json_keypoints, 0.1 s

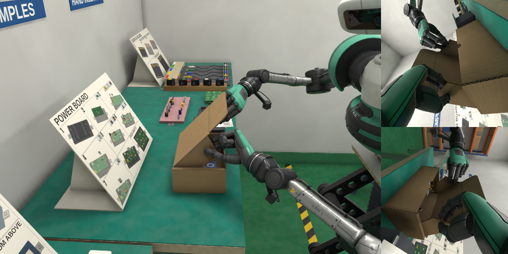R 509 -152 136, 83 17 -54, -11 98 14, 6, tips 15 37 122, 23 58 124, 6 58 124, -10 43 56, -22 42 51. L 523 55 134, 98 -18 -10, 14 94 -31, 0, tips 14 -41 122, 23 -54 124, 6 -56 124, -10 -43 56, -22 -41 51. Base. Camera 487 858 571, 10 -90 -42, -100 -9 -3
{"right": {"points": [409.8, -172.7, 201.1, 510.3, -165.1, 134.6, 507.4, -139.7, 138.3], "thumb": [14.7, 37.3, 122.2], "index": [23.1, 57.9, 124.0], "middle": [6.3, 58.4, 123.8], "ring": [-10.2, 42.9, 56.1], "little": [-21.9, 41.9, 50.7]}, "left": {"points": [405.5, 75.7, 145.7, 524.3, 63.9, 130.6, 521.6, 45.1, 136.8], "thumb": [14.4, -41.4, 122.1], "index": [22.9, -53.8, 124.0], "middle": [6.4, -55.9, 124.0], "ring": [-9.9, -42.7, 55.6], "little": [-21.7, -41.4, 50.8]}, "base": [0.0, 0.0, 0.000]}

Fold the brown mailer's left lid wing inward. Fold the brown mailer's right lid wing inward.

{"right": {"points": [402.9, -184.8, 222.0, 492.8, -171.4, 142.2, 487.5, -142.1, 146.8], "thumb": [14.6, 34.2, 124.2], "index": [23.1, 60.4, 125.0], "middle": [6.3, 60.4, 124.8], "ring": [-10.2, 42.4, 59.6], "little": [-21.4, 40.4, 53.7]}, "left": {"points": [405.8, 75.6, 144.9, 524.7, 63.8, 129.8, 522.0, 45.0, 136.0], "thumb": [20.4, -54.5, 117.1], "index": [21.8, -47.9, 121.6], "middle": [5.4, -50.4, 122.0], "ring": [-10.1, -42.2, 55.7], "little": [-21.4, -41.4, 51.0]}}
